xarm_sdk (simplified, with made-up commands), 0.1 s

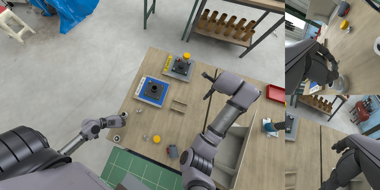R 621 -128 317, -13 -4 -99, 94 -33 -11, 96, tips 15 -12 123, 26 105 124, 5 106 125, -16 106 122, -40 102 103. L 242 229 74, 44 4 -90, -46 87 -19, 3, tips 15 -37 124, 22 -66 125, 5 -44 66, -12 -42 59, -28 -39 53. Base. Camera 206 32 924, 30 21 -93, 57 -82 0
right.set_servo_cartesian([621.0, -128.1, 317.0, -173.7, 4.3, 71.4])
right.set_gripper_position(850)
right.move_thumb(15.0, -12.1, 123.1)
right.move_index(25.9, 105.4, 124.4)
right.move_middle(5.0, 106.3, 125.3)
right.move_ring(-16.1, 106.2, 121.7)
right.move_little(-39.7, 102.0, 103.2)
left.set_servo_cartesian([242.1, 229.5, 74.3, -168.1, 23.9, -147.4])
left.set_gripper_position(26)
left.move_thumb(15.4, -37.0, 123.5)
left.move_index(22.2, -65.8, 124.9)
left.move_middle(5.0, -43.9, 65.9)
left.move_ring(-11.6, -41.8, 58.7)
left.move_little(-27.5, -39.3, 53.1)
base.move(0.0, 0.0, 0.0)

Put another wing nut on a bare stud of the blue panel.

right.move_thumb(15.0, -12.0, 123.1)
right.move_ring(-16.1, 106.2, 121.8)
left.set_servo_cartesian([262.3, 225.8, 87.8, -164.1, 16.7, -140.5])
left.set_gripper_position(0)
left.move_thumb(16.3, -40.2, 122.6)
left.move_index(22.2, -62.2, 124.2)
left.move_middle(5.0, -43.7, 66.3)
left.move_ring(-11.8, -41.8, 59.1)
left.move_little(-27.8, -39.2, 53.5)
base.move(-0.1, -0.1, 0.0)
